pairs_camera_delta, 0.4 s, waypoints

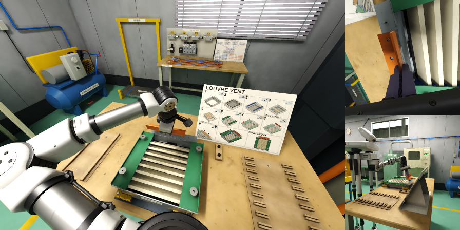R -9 72 576, 7 55 83, -24 82 -52, 2. Base. Head 0 39. Camera 550, 0 -78 -63

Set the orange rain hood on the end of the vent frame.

position x=+25 y=+42 z=+1 rotation rx=+0.1 ry=+0.9 rz=+0.2 grip=-2 | base forward=+0 left=+0 turn_left=+0.0
